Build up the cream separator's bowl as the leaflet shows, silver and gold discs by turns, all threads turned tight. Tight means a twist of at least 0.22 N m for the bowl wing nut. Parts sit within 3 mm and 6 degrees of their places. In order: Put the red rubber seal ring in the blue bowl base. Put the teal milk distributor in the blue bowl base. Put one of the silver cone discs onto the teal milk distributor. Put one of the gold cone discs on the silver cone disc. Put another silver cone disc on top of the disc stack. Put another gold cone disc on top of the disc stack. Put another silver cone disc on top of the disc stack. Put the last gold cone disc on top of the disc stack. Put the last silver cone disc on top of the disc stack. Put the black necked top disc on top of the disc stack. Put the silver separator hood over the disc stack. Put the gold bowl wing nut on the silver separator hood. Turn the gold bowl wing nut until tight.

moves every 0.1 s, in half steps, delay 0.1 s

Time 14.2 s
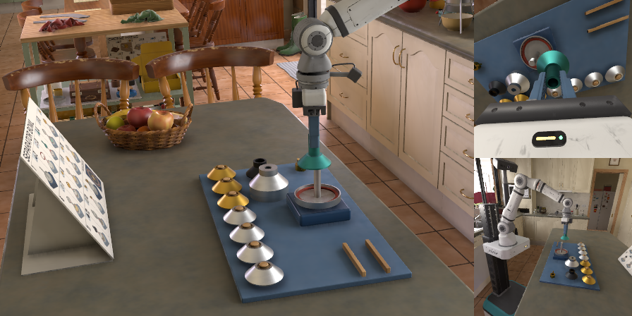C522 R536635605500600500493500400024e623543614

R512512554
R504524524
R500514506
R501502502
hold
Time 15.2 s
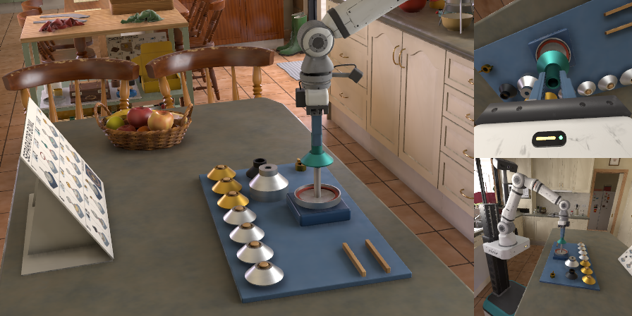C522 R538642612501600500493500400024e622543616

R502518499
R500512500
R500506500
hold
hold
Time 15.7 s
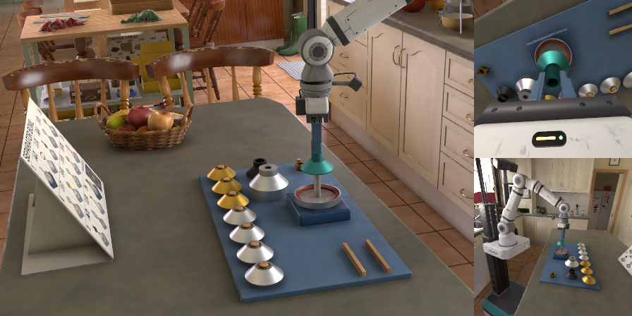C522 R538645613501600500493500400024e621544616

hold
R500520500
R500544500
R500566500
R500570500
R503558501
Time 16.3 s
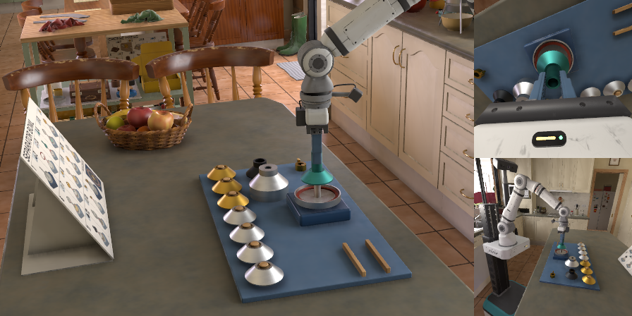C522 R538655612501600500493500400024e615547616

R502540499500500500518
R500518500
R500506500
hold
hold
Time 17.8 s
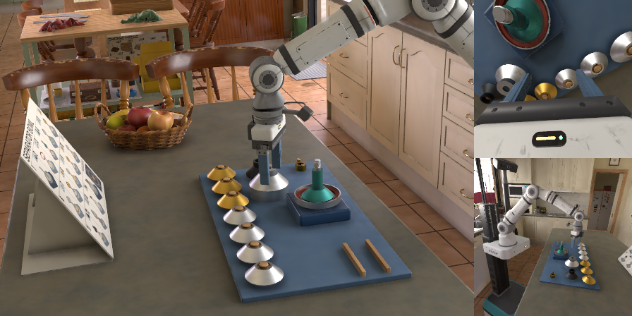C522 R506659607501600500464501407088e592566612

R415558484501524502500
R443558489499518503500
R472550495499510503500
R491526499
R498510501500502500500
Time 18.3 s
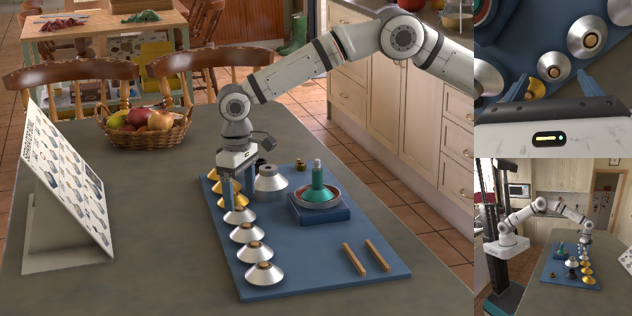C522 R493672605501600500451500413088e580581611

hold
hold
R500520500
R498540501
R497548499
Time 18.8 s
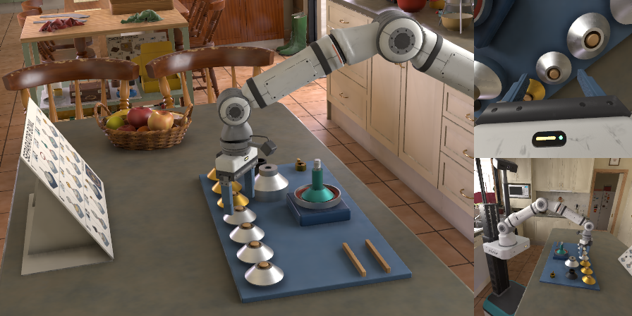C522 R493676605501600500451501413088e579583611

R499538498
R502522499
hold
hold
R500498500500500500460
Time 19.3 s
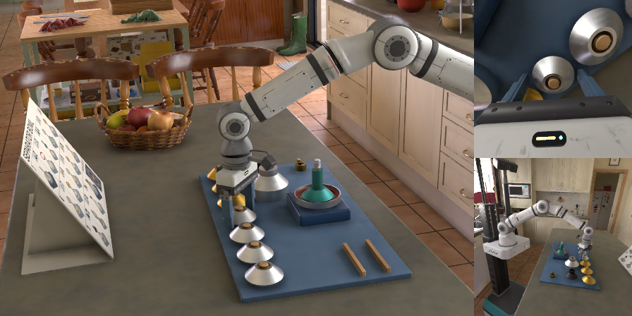C522 R493681605501600500451501413088e577585611

R500498500500500500460
R500500500500500500460
R500500500500500500460
R502500499500500500490
R502500499500500500490
R500496500500500500490
R500480500
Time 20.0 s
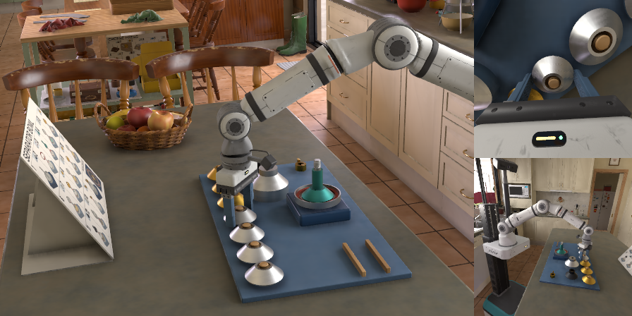C522 R493681604501600500451501413074e577585611

R503456501
R517430504
R533412506
R554412510
R570422512500500500500
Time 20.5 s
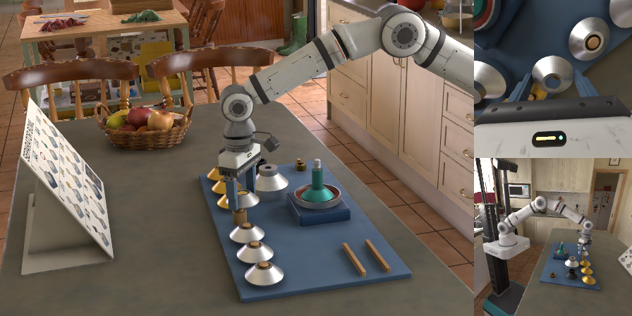C522 R497666605500600500451500413074e586573612

R584436515
R592446518
R596456518
R598462517
R600470517
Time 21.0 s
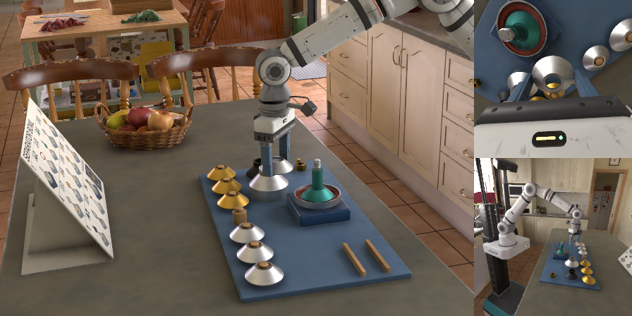C522 R520651609500600500451500413074e606552614

R596478516
R571494514
R542510508
R519514503
hold
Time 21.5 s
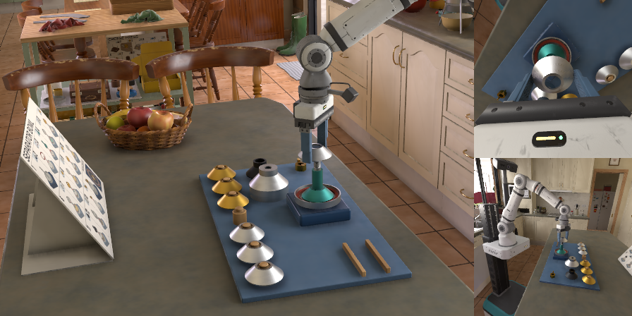C522 R538649612500600500451500413074e619545616

hold
hold
R498522501
R499544503
R499556503
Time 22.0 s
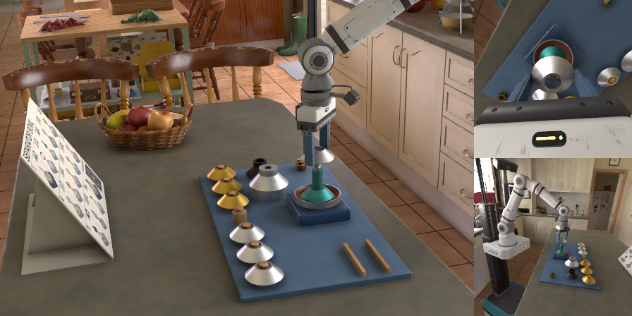C522 R538652613501600500451500413074e617546616

R500550500
R502538499
R500524500
hold
R501502502
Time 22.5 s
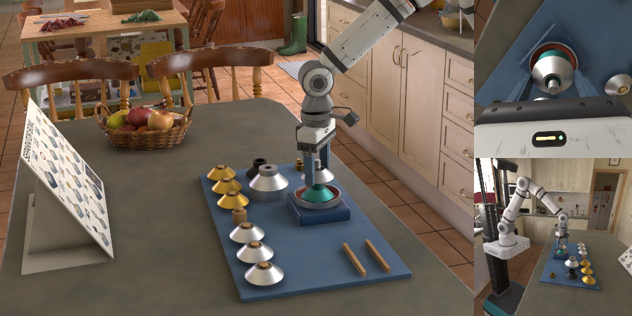C522 R538663613501600500451500413074e612549616

hold
hold
R499520498
R499540498
R499544498
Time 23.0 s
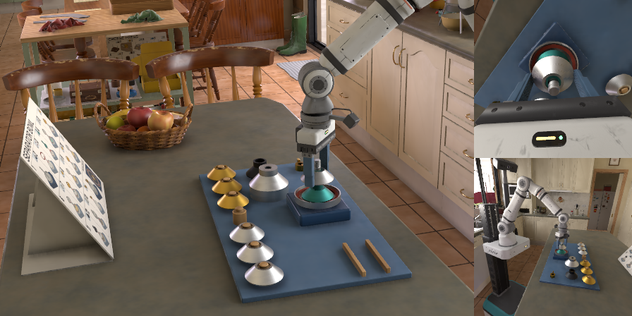C522 R538665613501600500451500413074e610550615

R500532500500500500514
R502518499
R500506500
hold
hold
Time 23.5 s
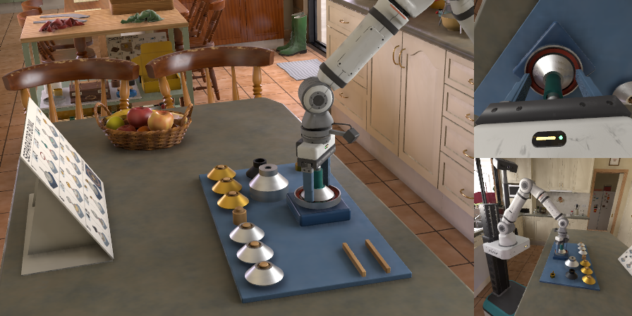C522 R539671613501600500451501413087e608551615

hold
hold
hold
R486480497
R468464502499498503500
R437460511
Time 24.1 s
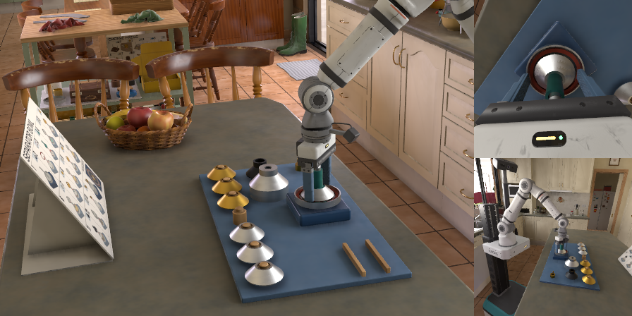C522 R537669613501600500451501413088e608551616

R410470523498498501500
R392482528499496498500
R388490527
R391496528
R390502527501498502500
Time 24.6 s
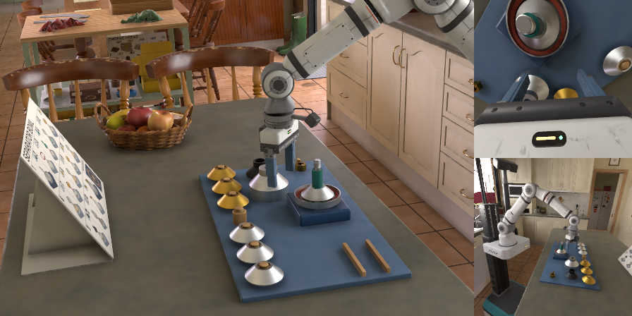C522 R512663619501600500453501412088e593564619

R394516527
R402530524501496502500
R433540517
R466542508
R492526501
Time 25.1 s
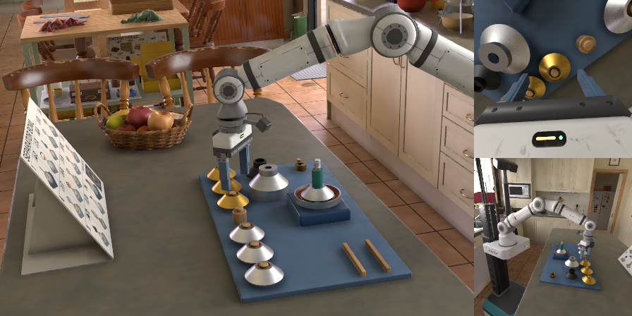C522 R489670625501600500455501411088e577585621

hold
R500500500
hold
R500502500
R500520500
R500540500
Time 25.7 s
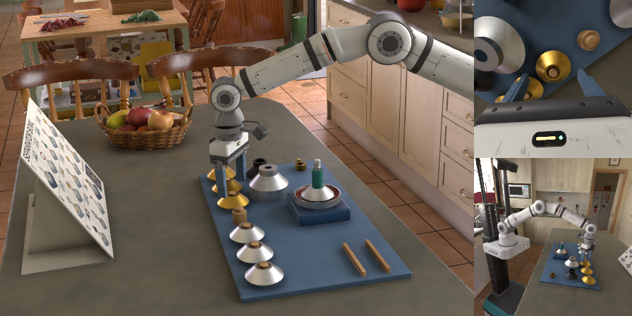C522 R489672625500600500455500411088e577586621

R500546500
R500538500
R502522499
hold
R500500500
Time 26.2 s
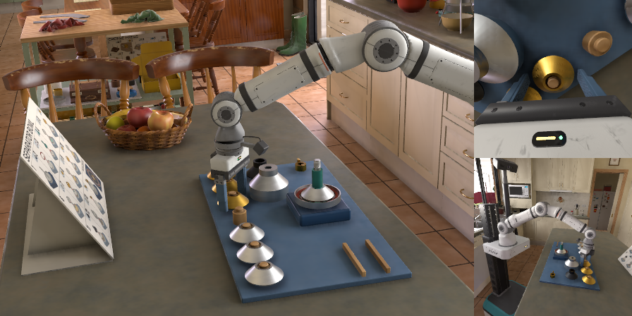C522 R489681625501600500455501411088e575589621

R500498500498500501460
R500500500500500500460
R500498500500500500460
R500500500500500500460
R500498500500500500460
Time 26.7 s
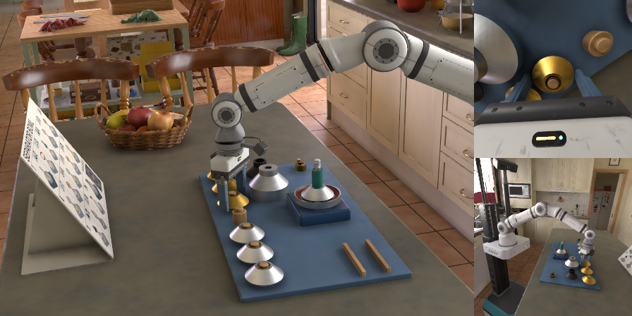C522 R489681625501600500455500411075e575589621

R500500500500500500490
R502496499500500500490
R504478498500500500490
R510454498
R534434492
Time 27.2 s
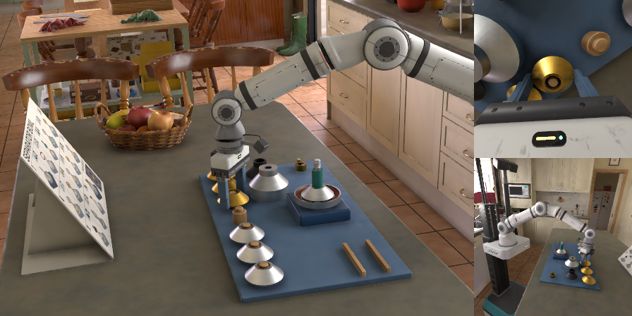C522 R489677625500600500455500411074e576586621

R561426485
R580426479
R587432479
R590436477
R593438478
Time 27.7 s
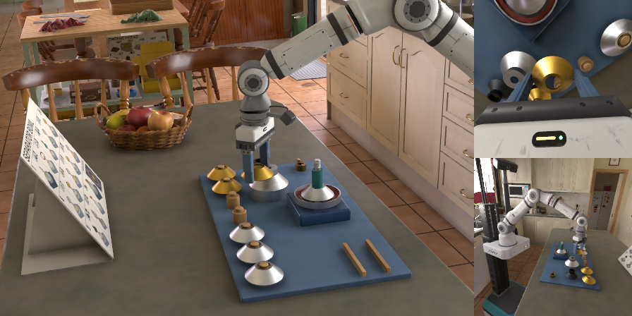C522 R508659620500600500455500411074e594563618

R595440478
R594446476
R596456475
R595468478
R571496483
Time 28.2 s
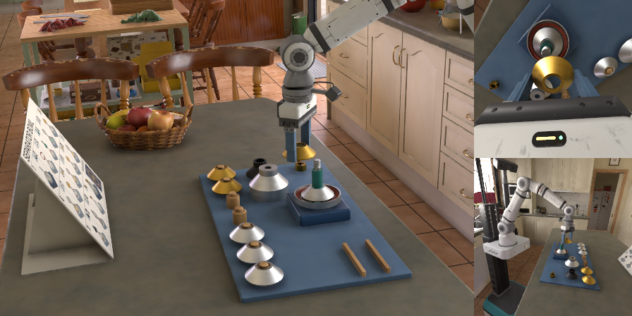C522 R533647614500600500455500411074e616546616

R539520490
R512522497
R502508499
hold
hold
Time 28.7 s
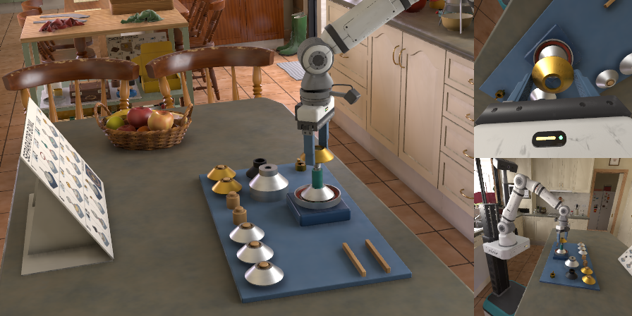C522 R538649612501600500455500411074e619545616

R500516500
R500530500
R500544500
R500548500
R501542502
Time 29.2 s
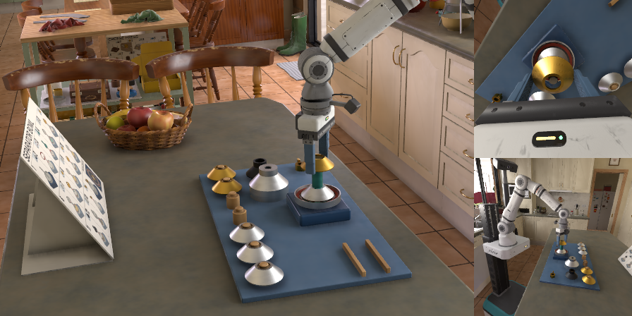C522 R538657612501600500455500411074e615547616

R501528502
R500518500
R500514500
R500508500
R500502500
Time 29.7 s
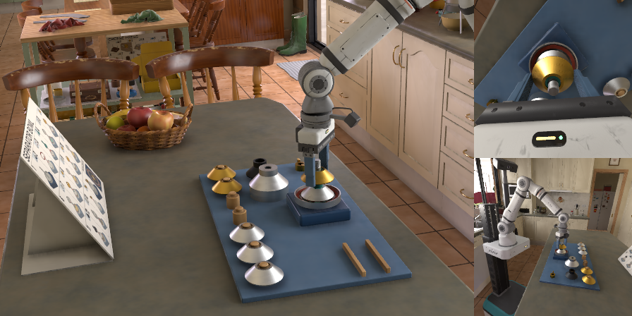C522 R538663613501600500455500411074e612549616

hold
hold
R500520500
R500538500
R499544498
R499532498500500500514
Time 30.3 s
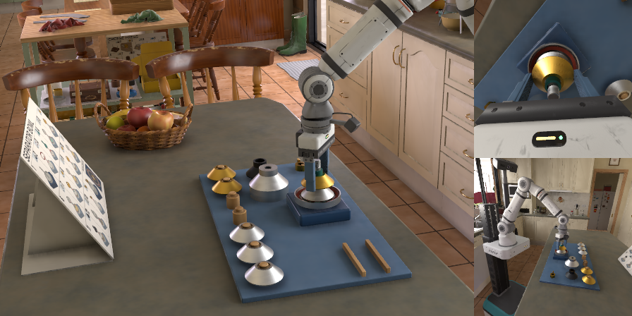C522 R538668613501600500455500411074e609551615

R502518499
hold
hold
hold
hold
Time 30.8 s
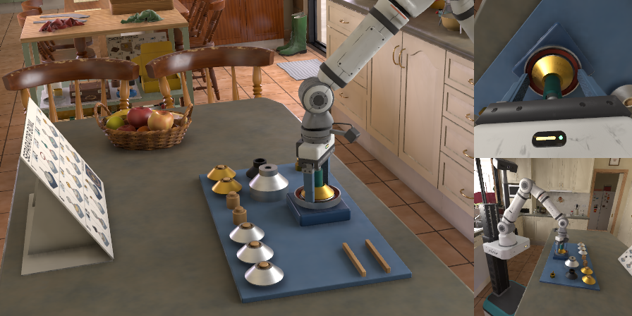C522 R538671612501600500455500411088e608551615

R498476501
R498450501
R497418497
R492404492
R471408477500502500500
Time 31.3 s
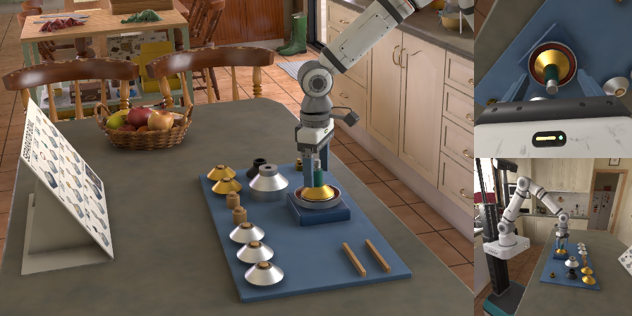C522 R537656612500600500455500411088e615547615

R450432464
R429478449500502500500
R417518442
R413538437
R413540437500502500500
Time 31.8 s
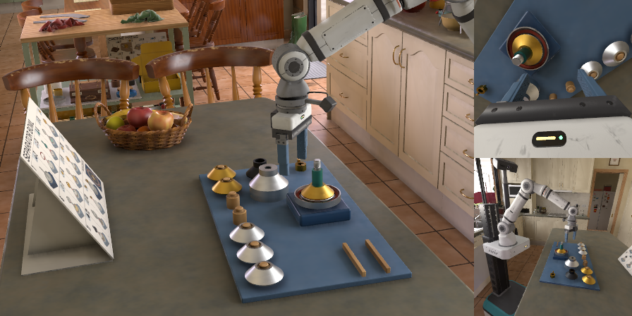C522 R519652599501600500454501411088e603555610

R414540439
R414542440498502501500
R420554444
R435566453
R462564471
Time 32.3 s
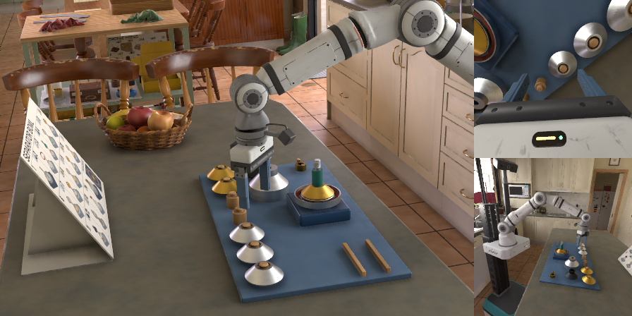C522 R499664585501600500452501412088e584576602

R484552487
R497528499499502503500
hold
hold
hold
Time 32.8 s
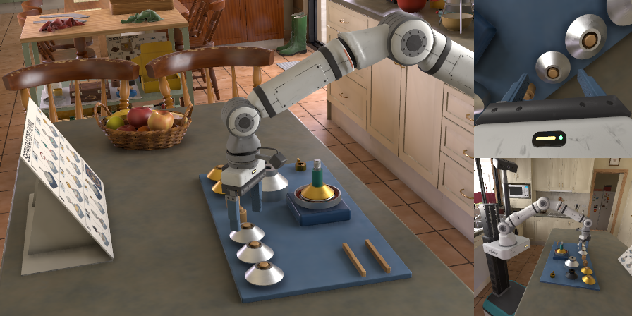C522 R496672583500600500452500413088e582580600

hold
R500522500
R500542500
R498548501
R498538501
R500522500
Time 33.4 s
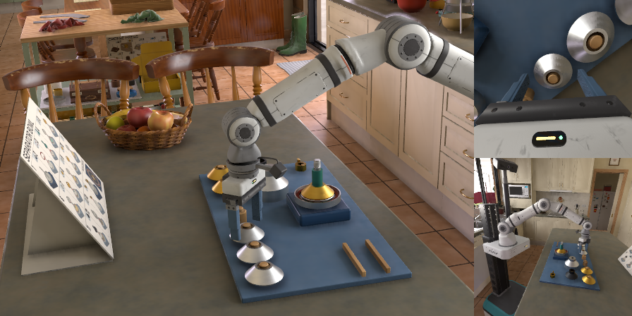C522 R496679583501600500452500413088e580584600

hold
hold
R503500501502500499460
R501500502502500499460
R500500500500500500460
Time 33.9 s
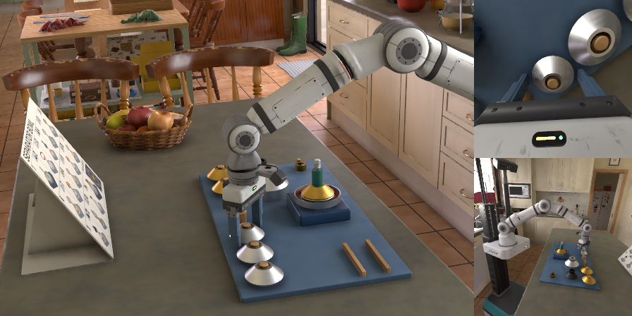C522 R496681583501600500452501413081e579585600

R500500500500500500460
R502500499500500500490
R502500499500500500490
R500496500500500500490
R501478502
R507456506
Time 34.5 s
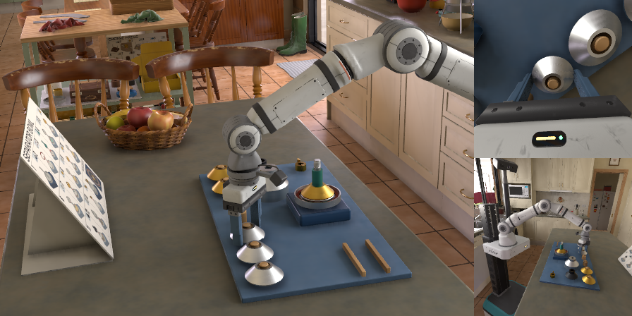C522 R496681583501600500452501413074e580584600

R530434520
R551424535
R567424546
R574432552
R576438553
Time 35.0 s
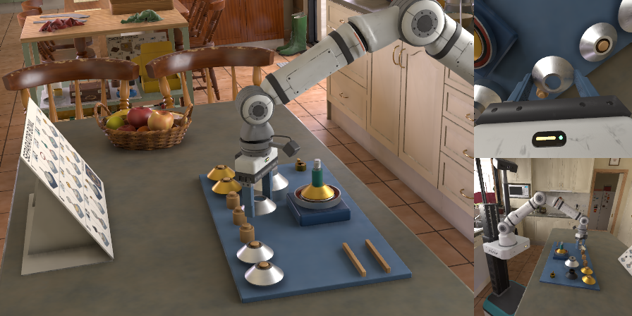C522 R507664591500600500452500413074e593565606

R578438556
R580440556
R580444557
R582454557
R580468556
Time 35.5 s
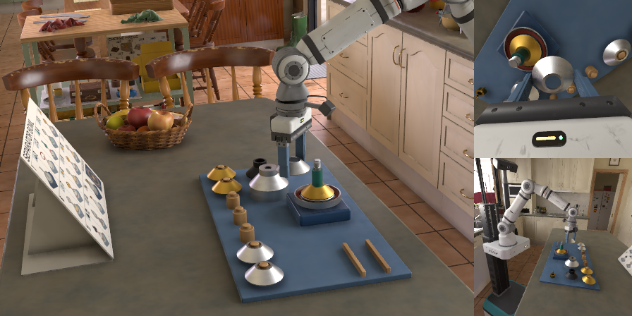C522 R528649605500600500451500413074e613548614

R558496541
R532520524
R510524509
hold
hold
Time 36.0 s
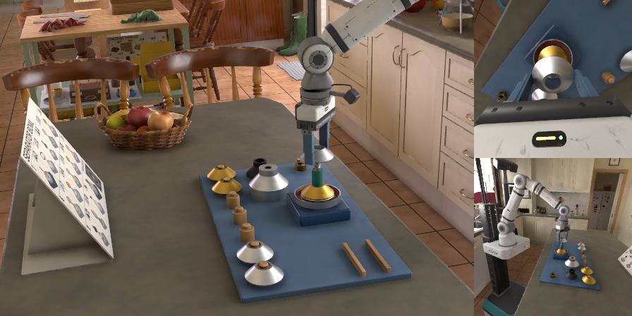C522 R538650612501600500452500413074e619545616

hold
R500522500
R500544500
R500554500
R498550501
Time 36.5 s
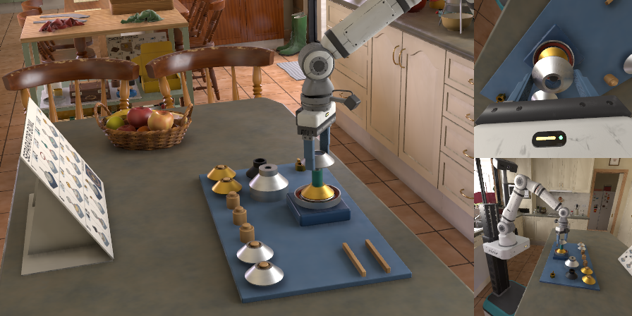C522 R538655613501600500452501413074e615547616

R501538502
R501524502
R500510500
hold
hold
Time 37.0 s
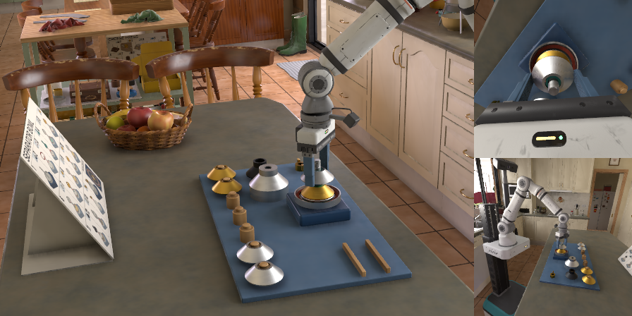C522 R538663613501600500451500413074e612549616

hold
R500518500
R500536500
R500542500
R500532500500500500514
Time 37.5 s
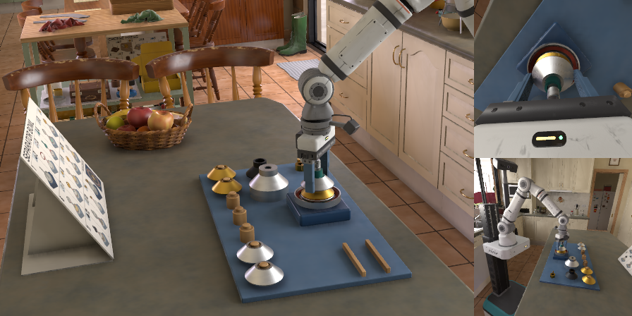C522 R538668613501600500452501413074e609550615

R502518499
hold
hold
hold
hold
R490480506
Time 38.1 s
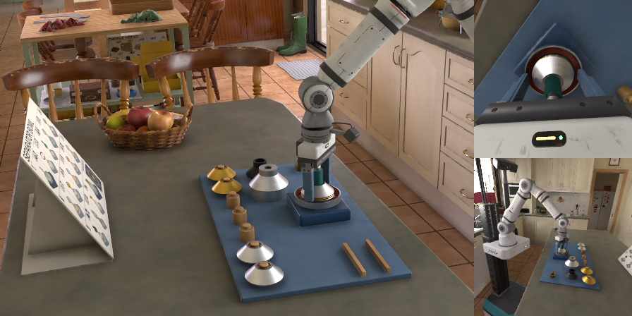C522 R538671613501600500452501413088e608551615

R476464514498498501500
R447462533
R421472548500498500500
R405484559
R404490560
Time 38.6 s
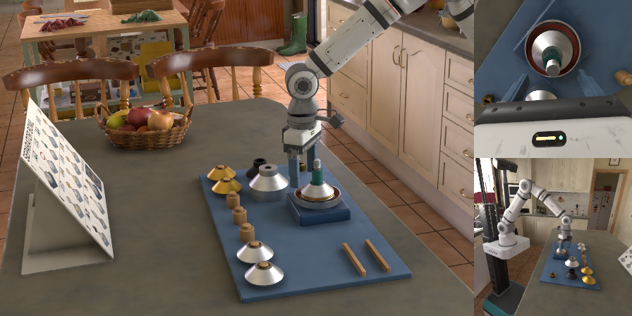C522 R525663620501600500453500412088e602556619

R404494562
R402498561501498502500
R402502561
R404506560
R407518558500498500500
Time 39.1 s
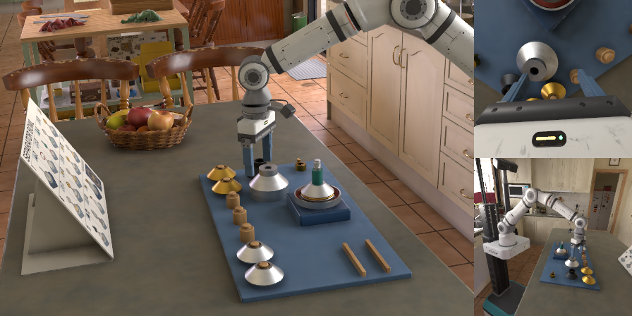C522 R500663636501600500453500412088e585574627

R414530553
R441542535
R470542517
R492524506
R498508501
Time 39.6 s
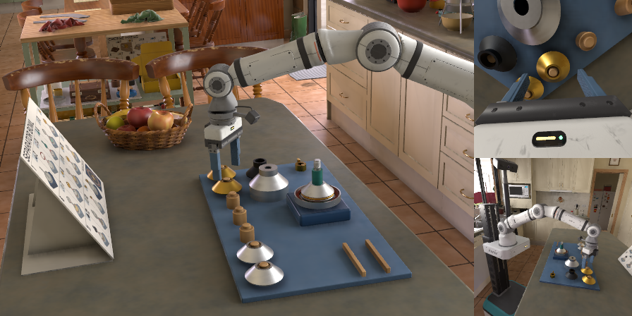C522 R485671646501600499454500411088e574593632

hold
hold
hold
hold
R500520500
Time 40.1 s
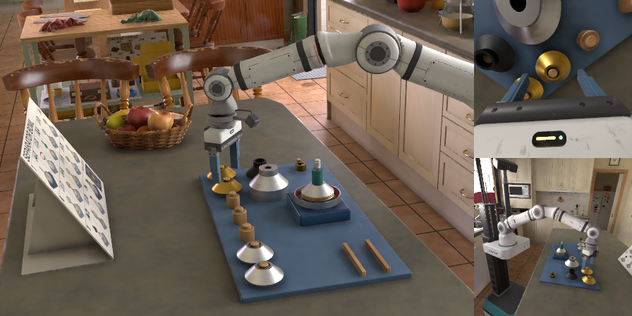C522 R485672646501600500454500411088e574593631

R500540500
R500548500
R500538500
R502522499
hold
